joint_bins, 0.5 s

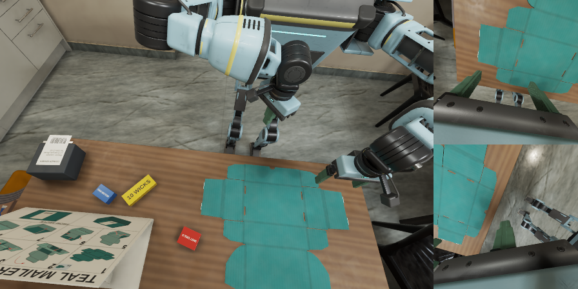R joints 137 25 -100 115 -73 82 -40, 403 -65 1004, 0 0 -100, -80 -60 0, 0. L joints 123 29 -97 85 97 -87 56, 563 149 956, 0 0 -100, 0 -100 0, 100. Torso joints 411. Base. Camera 782 -209 1497, -48 -1 -87, -10 99 4

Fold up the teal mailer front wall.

102 129 101 141 88 103 207 0 97 71 125 53 113 146 112 232 128 128 128 128
